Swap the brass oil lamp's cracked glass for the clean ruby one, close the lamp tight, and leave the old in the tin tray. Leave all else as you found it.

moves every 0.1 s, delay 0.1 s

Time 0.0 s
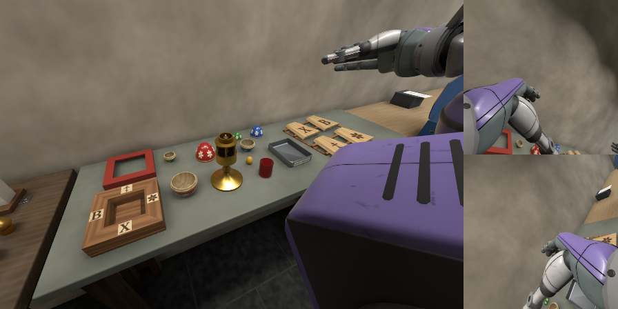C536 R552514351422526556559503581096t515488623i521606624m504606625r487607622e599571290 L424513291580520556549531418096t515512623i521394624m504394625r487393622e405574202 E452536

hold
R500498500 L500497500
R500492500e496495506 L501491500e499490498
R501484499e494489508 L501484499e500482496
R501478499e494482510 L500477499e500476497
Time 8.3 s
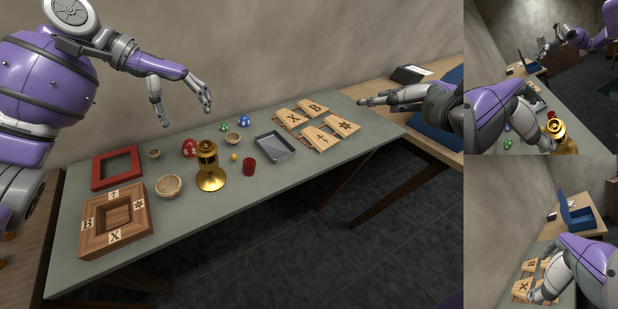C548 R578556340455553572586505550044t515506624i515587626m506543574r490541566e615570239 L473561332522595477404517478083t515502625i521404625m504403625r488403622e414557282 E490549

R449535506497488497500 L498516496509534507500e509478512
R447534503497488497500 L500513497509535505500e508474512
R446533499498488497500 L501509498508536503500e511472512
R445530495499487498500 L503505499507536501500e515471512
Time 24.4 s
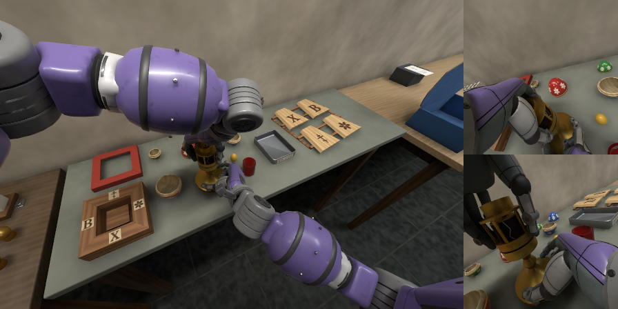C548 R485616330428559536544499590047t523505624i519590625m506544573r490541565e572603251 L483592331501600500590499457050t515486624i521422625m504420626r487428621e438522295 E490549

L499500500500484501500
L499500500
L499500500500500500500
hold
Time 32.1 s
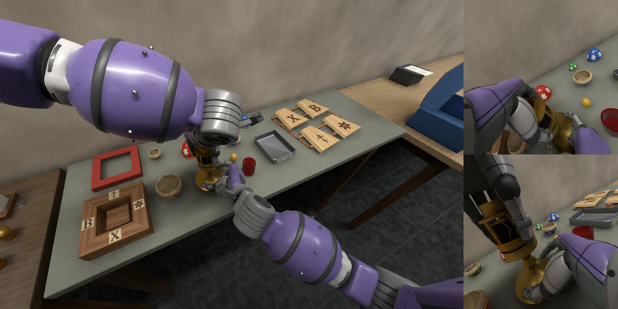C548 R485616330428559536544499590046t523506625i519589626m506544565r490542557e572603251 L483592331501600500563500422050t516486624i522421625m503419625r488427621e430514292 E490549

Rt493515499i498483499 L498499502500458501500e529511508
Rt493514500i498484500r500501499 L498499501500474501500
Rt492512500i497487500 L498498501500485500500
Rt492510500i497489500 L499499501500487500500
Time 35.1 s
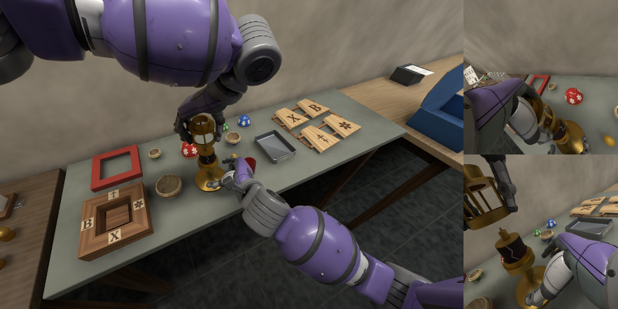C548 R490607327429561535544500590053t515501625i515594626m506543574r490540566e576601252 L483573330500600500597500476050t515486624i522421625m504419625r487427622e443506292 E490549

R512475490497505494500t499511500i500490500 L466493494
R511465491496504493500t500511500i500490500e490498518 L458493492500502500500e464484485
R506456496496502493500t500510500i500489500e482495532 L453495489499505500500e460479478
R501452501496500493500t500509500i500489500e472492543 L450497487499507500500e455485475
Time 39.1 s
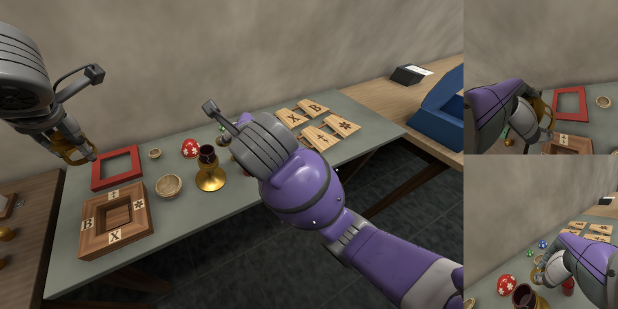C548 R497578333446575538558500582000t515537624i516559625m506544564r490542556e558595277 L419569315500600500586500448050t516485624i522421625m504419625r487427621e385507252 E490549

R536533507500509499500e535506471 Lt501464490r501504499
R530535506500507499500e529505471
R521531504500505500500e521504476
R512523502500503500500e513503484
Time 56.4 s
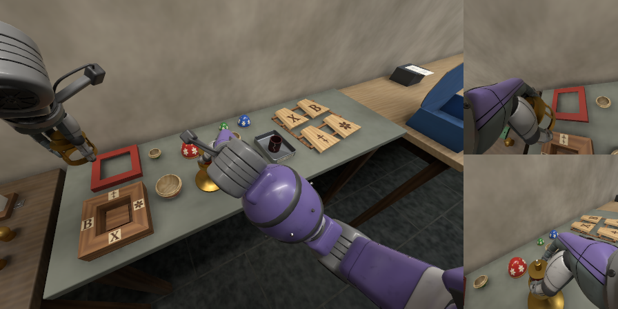C548 R483588330443576530547500588023t515520624i515571625m507545563r490543556e555598272 L419569315500600500586500448050t515485624i522421626m504419625r487428621e385507252 E490549

Rt500506499i501494499
R500500500t501500500i499500500
R501500500t500499500i500501500
R503500499t500498500i500501500
R510501495t500498500i500502500
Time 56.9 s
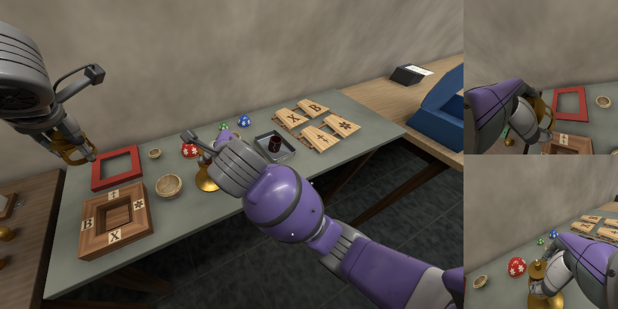C548 R484588330443577530547500588025t516518625i515573626m507545563r490543556e555598272 L419569315500600500586500448050t515485624i522421626m504419625r487428621e386507252 E490549

R517502491500499501500t500497500i500503500
R524508488501498503500t500493500i500509500m500499504r500499504e534503481
R527517488503498506500t499488500i500513500m500499507r500498506e547502470
R520528493505496510500t499491500m500498507r500498507
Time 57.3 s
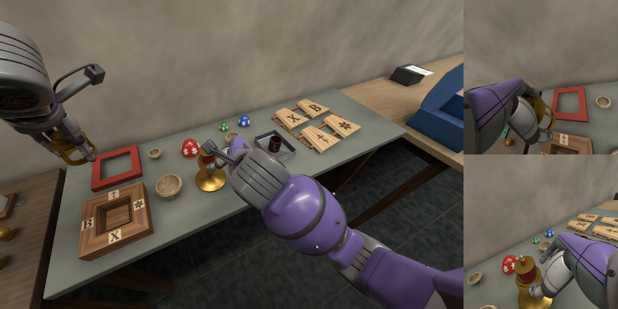C548 R492591326440574530545500589033t515513625i515579626m507544565r490542558e564599267 L419569315500600500586500448050t515485624i522421626m504419625r487428621e386507252 E490549

R507535500506495513500t500495500m500500506r500499505 L502500500
R491535506505496510500m499500504r500499504 L509500502500499500500
R479532510503497506500m499501503 L518501505500497500500
R476525510 L529501509500495500500
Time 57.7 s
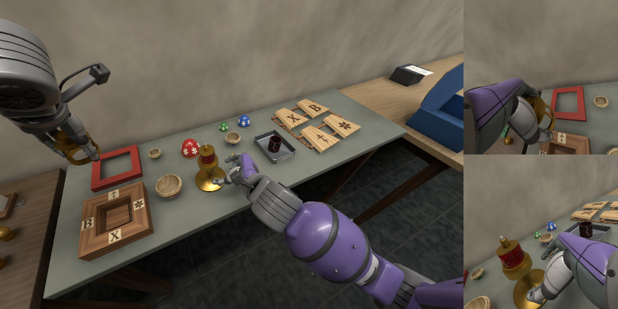C548 R492605326428562531539500592044t515506625i515587626m506543573r490540565e578600252 L422569316500600500586500449050t515485624i522421626m504419625r487428621e386507254 E490549

R482515508500500501500m500500501 L538501511500493500500e529489536
R489507504 L545501512500493500500e537489540
L547502513500493500500e540494539
L547502513500492500500e543498537
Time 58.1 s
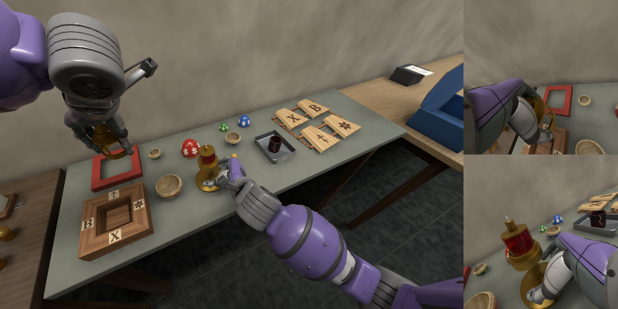C548 R485611329427561531539500592044t515506625i515587626m506543574r490540566e571603251 L439570321500600500591500458050t515485624i522421626m504419625r487428621e399503269 E490549

L546502512500492500500e543499532
L547501512500493499500e547495527
L548502513500493499500e552492523
L547503513500493500500e550498520
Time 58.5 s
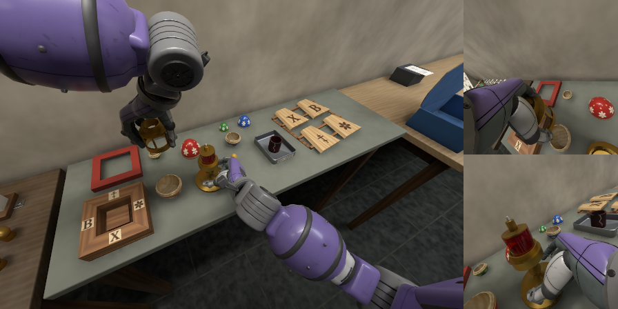C548 R485611329427561531539500592044t515506625i515587626m506543574r490540566e571603251 L460571326500600500595500470050t515485624i522421626m504419625r487428621e419501283 E490549

L546504511500495500500e547506518
L543509509e542511515
L536514506e533513511
L521518504e520514508
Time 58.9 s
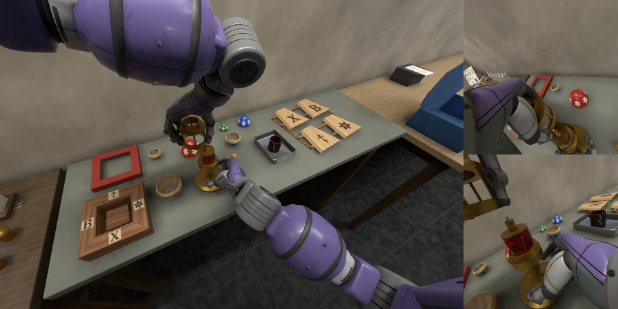C548 R485611329427561531539500592044t515506625i515587626m506543574r490540566e571603251 L480574330500600500597500476050t515485624i522421626m504419625r487428621e439503291 E490549

L506518501e506510504
L500512500
Lr501503500
hold
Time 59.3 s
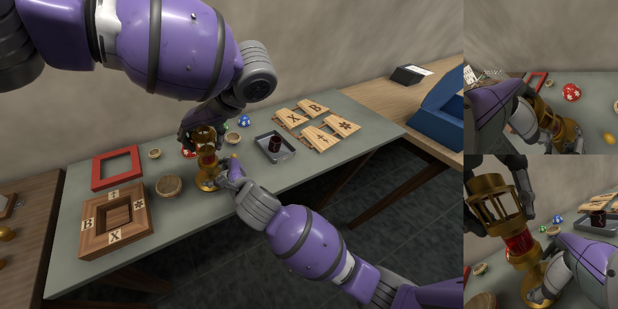C548 R485611329427561531539500592044t515506625i515587626m506543574r490540566e571603251 L483581331500600500597500475050t515485624i522421626m504419625r487428621e445508293 E490549

L500499500500499500500
hold
hold
R500501500
R500507500
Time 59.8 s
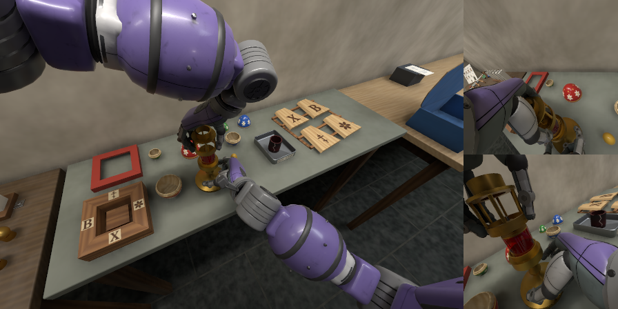C548 R485611329427561531539500592044t515506625i515587626m506543574r490540566e571603251 L483580331500600500597500476050t515485624i522421626m504419625r488427621e445508293 E490549

R500513500
R500515500
R500515500
R500516500
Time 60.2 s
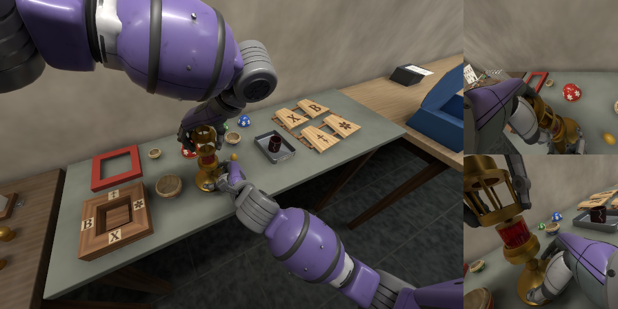C548 R485615329427561531539500592045t516506625i515588626m506543574r490540566e571603249 L483580331500600500597500476050t515485624i522421626m504419625r488427621e445508293 E490549

R500516500t497506500i499494500m500500499r500500499
R500514500t495511500i498488500m500500497r500500497
Rt493514500i498485500
Rm500500497r500500497 L499500501
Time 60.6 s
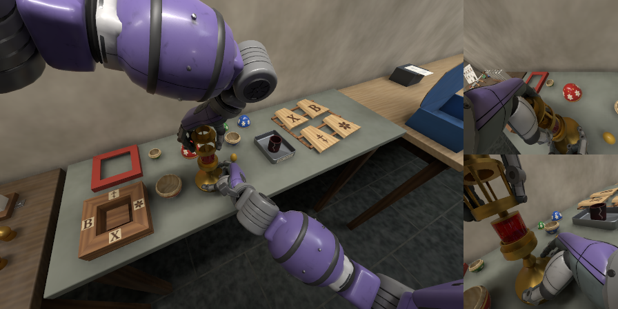C548 R485617330426559532539499592049t523503624i518591625m506543573r490540565e571604248 L483580331500600500597500476050t515485624i522421626m504419625r488427621e445508293 E490549

Rt493514500m500500497r500500497
R499512499m500500497 L499501501
R499513499m500500497r500500497 L500508501
L501515501
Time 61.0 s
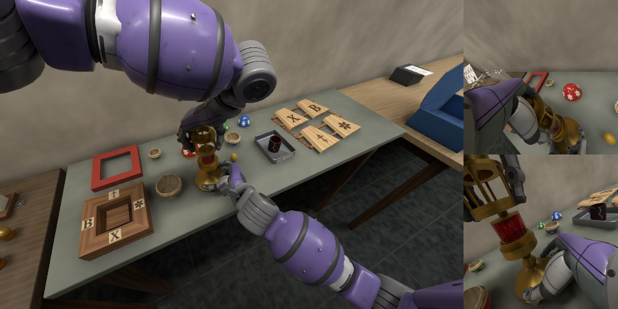C548 R485617330426559532539499592049t523503624i518591625m506543569r490540561e571604248 L483581331500600500597500476050t515485624i522421626m504419625r488427621e445508293 E490549

R499512500m501500497r500501497 L501519501
R499511500 L500519501
Rm500500497 L500516501
Rm500501498r500501499 L499512501
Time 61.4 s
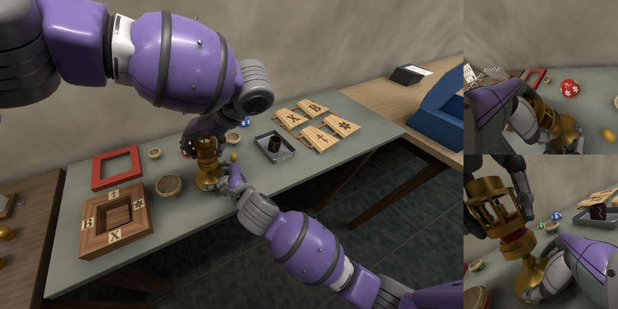C548 R485617330426559532539499592049t523503624i518591625m507544566r490541558e571604248 L483588331500600500597500476050t515485624i522421626m504419625r488427621e446512295 E490549

L499508501
L500507501
Rm500501499r500501499 L500506501
Lr500501500
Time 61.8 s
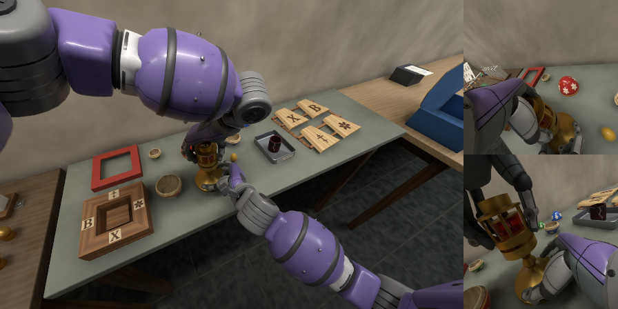C548 R485617330426559532539499592049t523503624i518591625m507544564r490542557e571604248 L483592331500600500597500476050t516485624i522421626m505419625r488428621e446515295 E490549

hold
hold
L500503500500506500500
L500503500500512500500
L500503500499519500500e492491497
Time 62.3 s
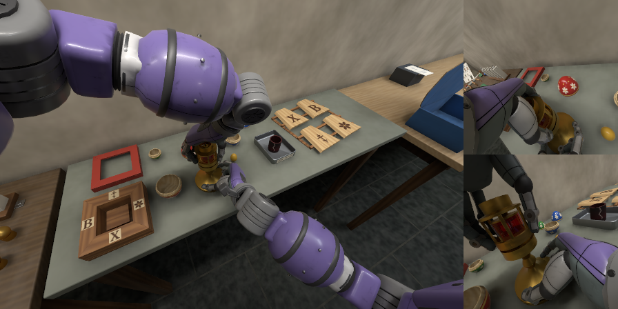C548 R485617330426559532539499592049t523503624i518591625m507545563r490543556e571604248 L483592331500600501596500473050t516485624i522421626m505419625r488427621e446515295 E490549

L501503500499525500500
L501503499500536500500e476499496
L500503499500546500500
L500503498499551500500e455506490
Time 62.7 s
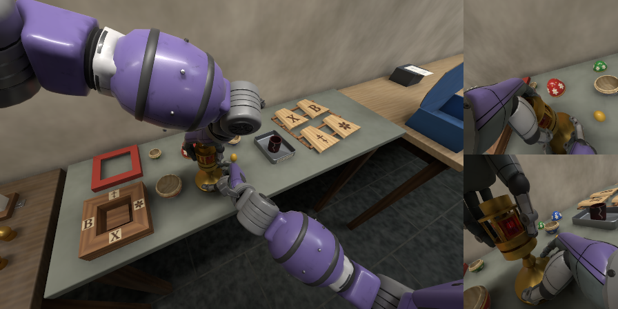C548 R485617330426559532539499592049t523503624i518591625m507545563r490543556e571604248 L483592331500600500579500439050t515485624i522421626m504419625r487427621e439512294 E490549

L500503498500552500500
L500503498500551500500
L499503498500552500500e460498480
L499503498499552500500
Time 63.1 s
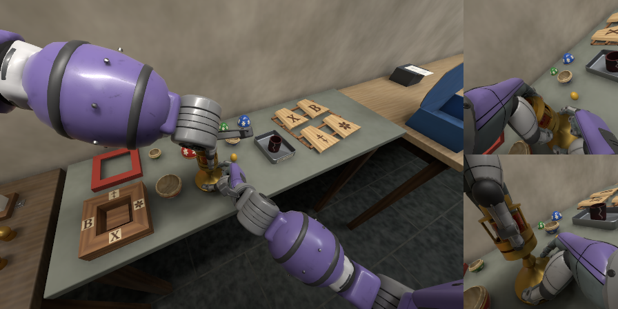C548 R485617330426559532539499592049t523504624i518591625m507545563r490543556e571604248 L484592330500600500515500401050t515485624i522421626m504419625r487427621e420513288 E490549

L499503498499550500500e473495482
L498503499500541499500e487490488
L498503499500530499500m500514497r501503499
L499503499499526500500
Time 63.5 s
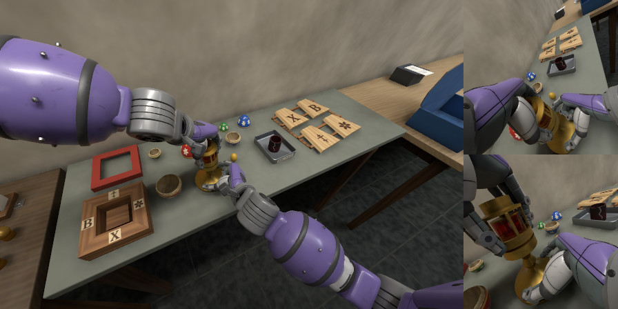C548 R485617330426559532539499592049t523503624i518591625m507545563r490543556e571604248 L484592329500600500448500415050t515485624i522421626m504419625r487427621e410509281 E490549

L499503499499523500500
L498503500500523499500e499502500
L499503501500522500500e486523499
L499503501500522500500
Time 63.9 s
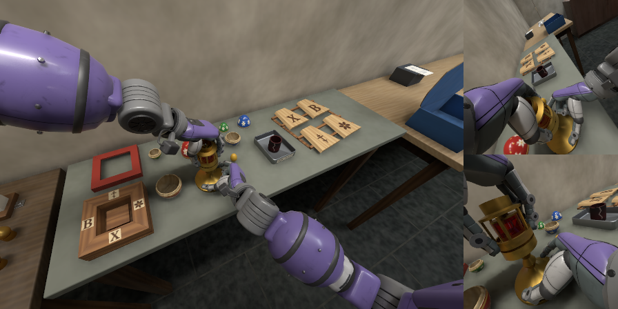C548 R485617330426559532539499592049t523503624i518591625m507545563r490543556e571604248 L483592329500600500421500439050t514485624i521421626m504419625r488427621e410505280 E490549

Re498501499 L499503500500522499500e483542499
L499503500500523500500e487544499
L498503501500533500500e499547505
L497503501499545500500
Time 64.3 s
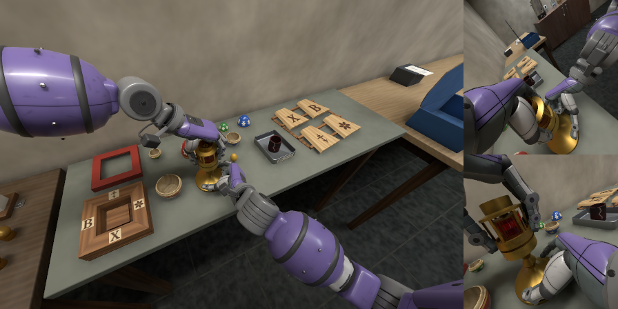C548 R485617330426559532539499592049t523504624i518591625m507545563r490543556e571604248 L483592329499600501405500468050t515485624i521421626m504419625r488427621e404522280 E490549

L497503501499551499500
L498503502500553499500
L498503502500553500500e545509524
L499503502500551500500
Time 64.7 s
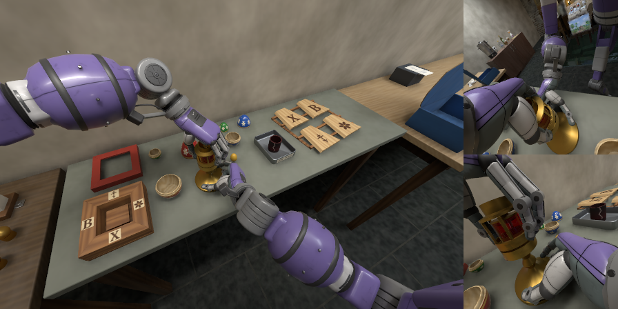C548 R485617330426559532539499592049t523504624i518591625m507545563r490543556e571604248 L482592329500600500408500538050t515485624i522421626m504419625r488427621e414535287 E490549

L499503502500551500500e551498520
L499503502499550500500
L500502502499541501500e543497510
L500502502500531501500
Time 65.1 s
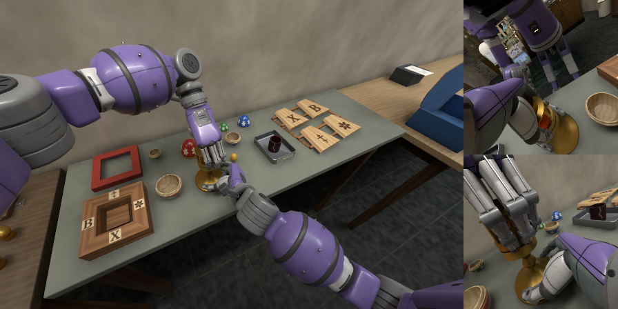C548 R485617330426559532539499592049t523504624i518591625m507545563r490543556e571604248 L481593330500600500460500592050t515485624i521421626m504419625r488427621e435535295 E490549

L500502501500518500500
hold
hold
L500500501500500500500
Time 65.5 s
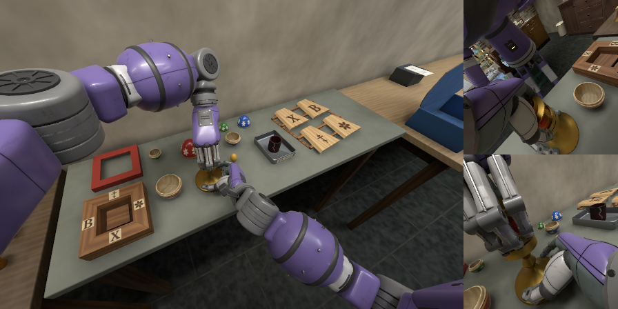C548 R485617330426559532539499592049t523504624i518591625m507545563r490543556e571604248 L482593330500600500488500599050t515485624i521421626m504419625r488427621e443534296 E490549

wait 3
L500502501t501467492i499520496m501512497
L500503501499499500500t500485498i499509499m500505499r500501500
L500502500499497500500t500501500i500499500m499500500r500499500
L500501500500495500500t500501500m500499500
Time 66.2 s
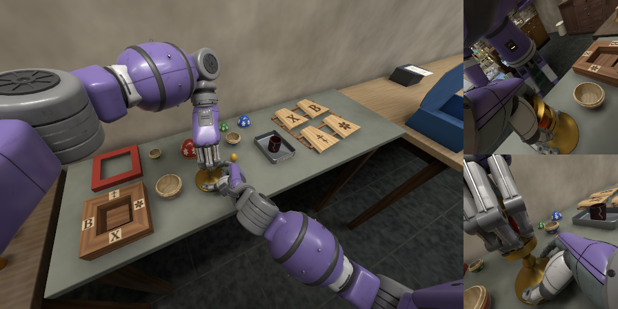C548 R485617330426559532539499592049t523504624i518591625m507545563r490543556e571604248 L482593330500600500487500599051t515486624i522421626m504419625r488427621e443535297 E490549

L500501501500487500500t500501500i500498500m500498500r500498500
L500501501500477500500t500501500i500498500m500498500r500497500
L499501500500464499500t501502500i500496500m500496500r500496500e464501492
L499500499500454499500t501507500i499493500m500494501r500489500
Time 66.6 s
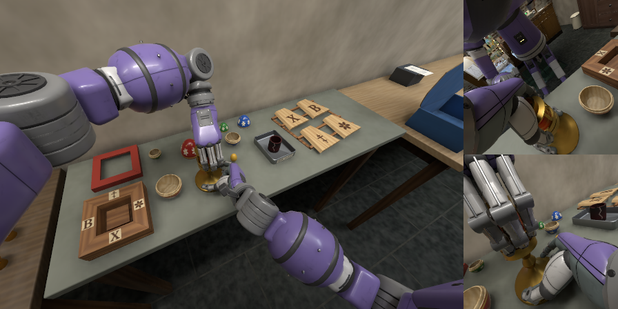C548 R485617330426559532539499592049t523504624i518591625m507545563r490543556e571604248 L482593330499600501467499594057t515489624i522418626m504417625r488425621e438535296 E490549

L499500499499449499500t500505500i499496500m500496500e449499483
L501500499499448499500t500502500i500499500m501500500
L501500500500448500500m500502500e454492476
L501500501500448500500t500498500i500501500m500502500
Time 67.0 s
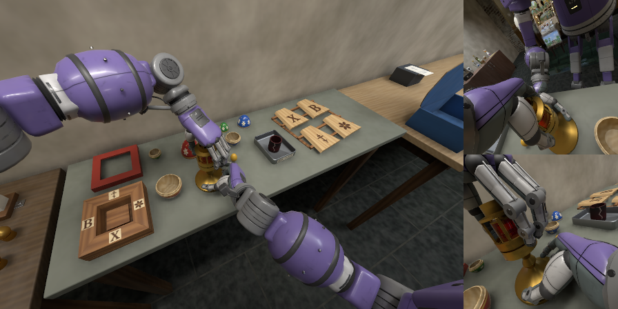C548 R485617330426559532539499592049t523504624i518591625m507545563r490543556e571604248 L482593329499600500413499549066t515494624i521413626m504412625r488415621e417535289 E490549

L501501500500453499500e471482480
L501501501501456499500e481471485
L501500501501461499500
L501500500500467499500e501466496
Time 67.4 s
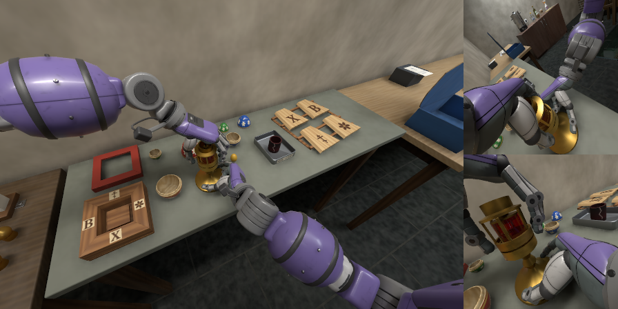C548 R485617330426559532539499592049t523504624i518591625m507545563r490543556e571604248 L483593329499600500403499478063t515493624i521414626m504414625r488414621e404526281 E490549

L500500500499471500500e503474498
Re499502498 L501501500499471500500e500495499
L501502501500468500500e494521499
L500500503500462500500e496530502
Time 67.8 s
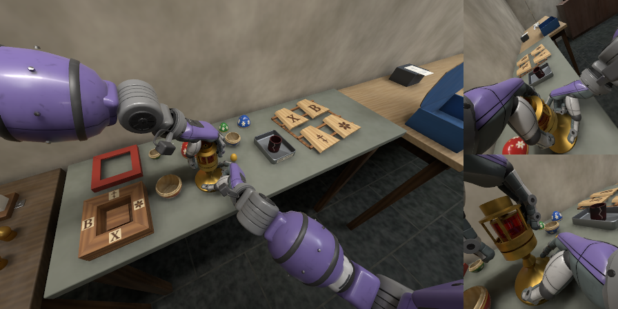C548 R485617330426559532539499592049t523504624i518591625m507545563r490543556e571604248 L483593328499600499423499436063t515492624i521414626m504414625r488414621e404517279 E490549

L500500504501458500500
L501500504501453500500
L501500504500450500500
L501501503500447500500e538506524
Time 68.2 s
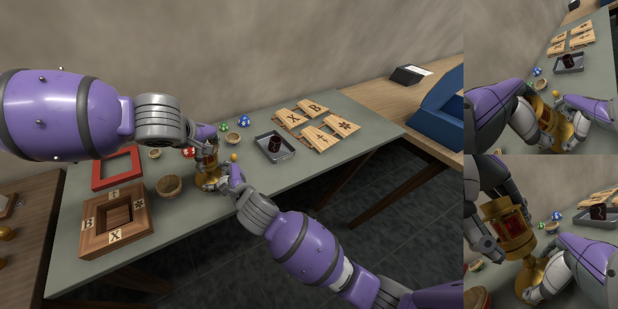C548 R485617330426559532539499592049t523504624i518591625m507545563r490543556e571604248 L483593329500600500474500403063t515492624i521414626m504414625r488414621e407526282 E490549

L500501503500448500500e543502523
L500501503500448501500e545501521
L500501503500449501500
L499501502499448501500e544501514
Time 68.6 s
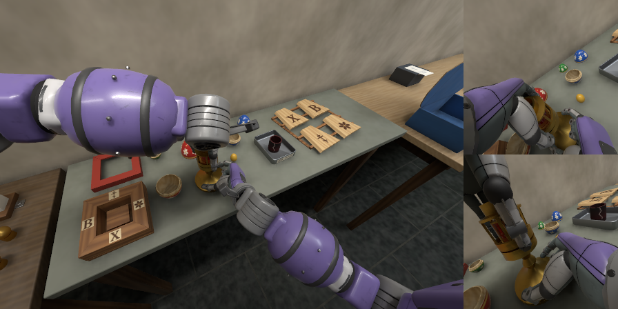C548 R485617330426559532539499592049t523504624i518591625m507545563r490543556e571604248 L483592330501600500550500413063t515492624i521414626m504414625r488414621e423528292 E490549

L499501501499452501500e540489510
L499500502499461501500e532485506
L499501501499475500500e521488503
L499500501500488500500
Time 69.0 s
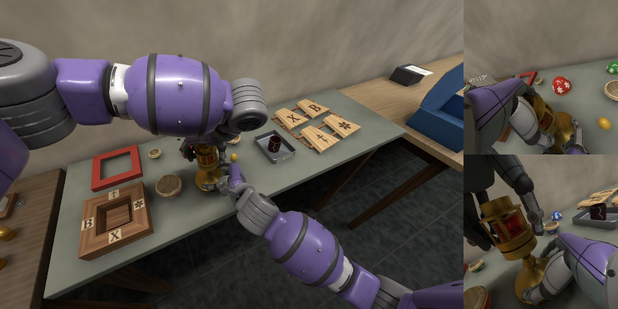C548 R485617330426559532539499592049t523504624i518590625m507545563r490543556e571604248 L483593331500600500594500466063t515492624i521414626m504414625r488414621e440526296 E490549

L500501501
hold
hold
hold
hold
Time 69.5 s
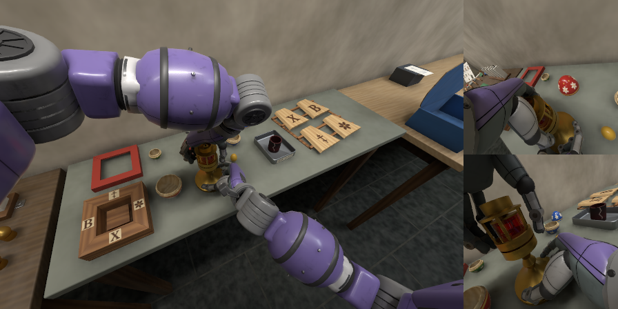C548 R485617330426559532539499592049t523504624i518591625m507545563r490543556e571604248 L483593331500600500597500476063t515492624i521414626m504414625r488414621e442525296 E490549

L499501502
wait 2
L500500502
hold
Lt500499500i500501500m500502500r500502501
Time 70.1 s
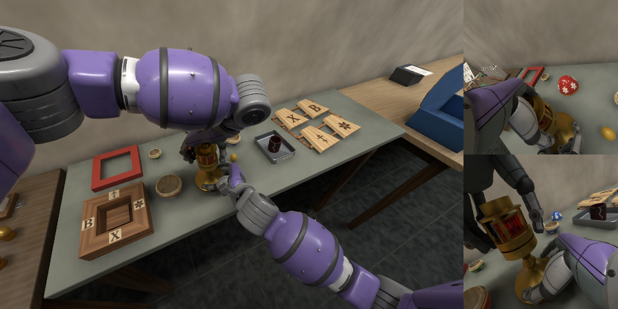C548 R485617330426559532539499592049t523504624i518591625m507545563r490543556e571604248 L483593331500600500597500476063t515492624i521414626m504414625r488414621e442525296 E490549

Lt500495500i500504500m500505500r500505501
L500501501500501500500r500505500
L500501501500503500500t499496500i500504500m500505500r500505500
L500501501500504500500t499496500i500505500m501500500r500505500
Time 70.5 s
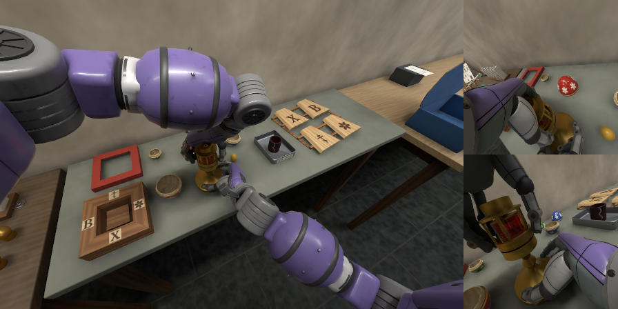C548 R485617330426559532539499592049t523504624i518591625m507545563r490543556e571604248 L483593331500600500597500475056t516488625i521417626m504417625r488419622e442525296 E490549

L500501500500511500500t500496500m500499500r500505500
L500501500500521500500t500498500i500501500m500501500r500502500
L500501500500534500500t501484498i500509499m500506499e480488495
L500501500499545500500t501471494i500517497m500510498
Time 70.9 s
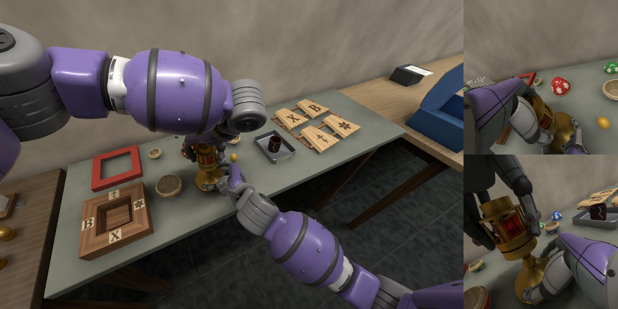C548 R485617330426559532539499592049t523504624i518590625m507545563r490543556e571604248 L483593331500600501588500452054t516487625i521419626m504417625r488424622e439523296 E490549

L500500500499549500500t501465491i499521496m500511498e466487489
L500500500500550500500
L499500499500551499500t501464490i499522496m501513498r500503500e457492481
L498500499500552499500t501465490
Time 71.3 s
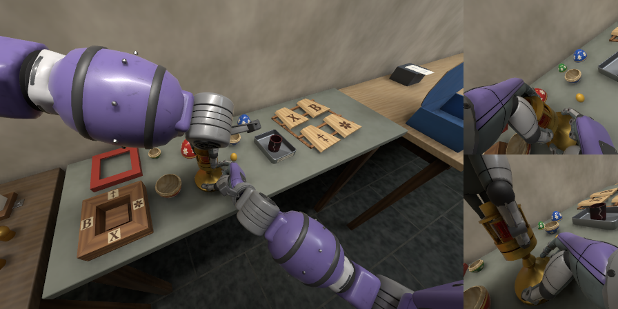C548 R485616329426559532539499592049t524504624i518590625m507545563r490543556e571604248 L484592330499600500532500405050t516484624i521420625m503418625r488423622e425517291 E490549

L498501500500552499500e462494478
L498501500499550500500r500505499
L498500500500543500500
L498501500500535499500e494484491
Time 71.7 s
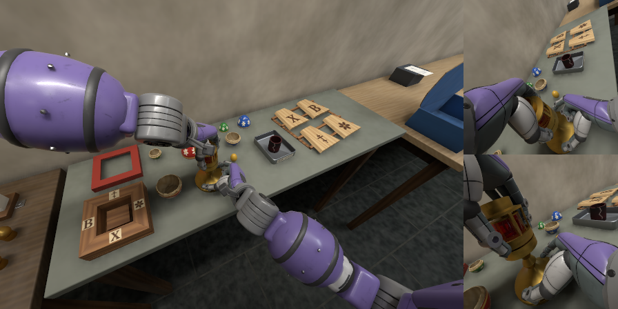C548 R485617330426559532539499592049t524504624i518590625m507545563r490543556e571604248 L483593329499600500457499410050t516484624i521420625m504419625r487426622e409515283 E490549

L498501500499529499500
L498501501499527500500
L498500502499525500500e498505500
L499500502500524500500e487528499
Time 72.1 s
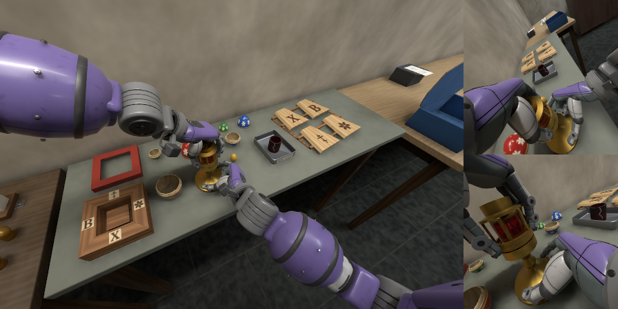C548 R485617330426559532539499592049t524504624i518590625m507545563r490543556e571604248 L483593329499600500422499437050t516484624i521420625m504419626r487426622e409508280 E490549

L499500502500524499500
L498500502500525500500
L498500502500531500500
L498500502500538500500t499465490m501514497
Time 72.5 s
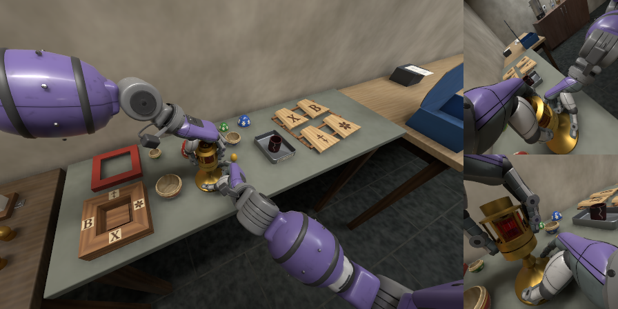C548 R485617330426559532539499592049t524504624i518590625m507545563r490543556e571604248 L483593329499600500404499470050t517485625i521420625m504419626r487426621e404520280 E490549

L498500502500543500500
L498501502500548500500e531517521
R500512499498500499500 L499501503500551500500
L499500503500552500500
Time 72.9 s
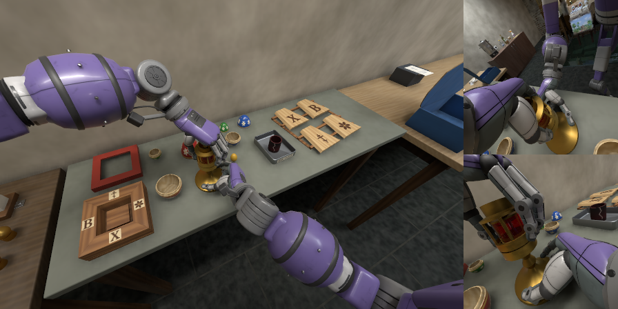C548 R485617330426559532539499592049t524504624i518590625m507545563r490543556e571604248 L482593329500600500407500536050t516485624i521420625m504419626r487426621e412532286 E490549

L499500503500553501500e553502522
L500500503501552501500
L500500503501548501500
L500500503500537501500
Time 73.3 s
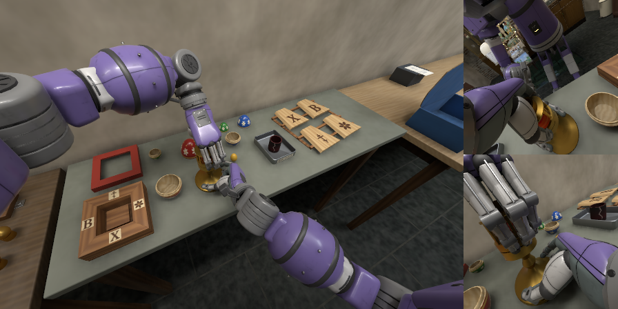C548 R485617330426559532539499592049t524504624i518590625m507545563r490543556e571604248 L481593330501600500451500587050t516485624i521420625m504419626r487426621e432535294 E490549

L501500502500524501500e526496505
L501500502500512501500
hold
hold
